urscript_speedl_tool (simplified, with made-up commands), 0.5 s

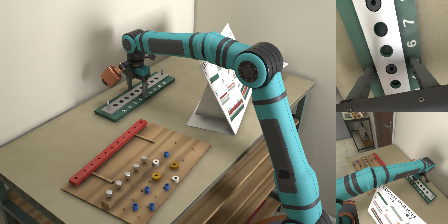R -129 848 1444, 0 100 0, 82 0 -58, 68. Base. Camera 878, 0 55 83, 100 0 0

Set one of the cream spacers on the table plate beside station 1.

speedl(in_tool([-0.040, 0.042, -0.096, 0.00, 0.00, 0.00]), a=5)
rq_move(98)
set_base([0.000, 0.000, 0.000])
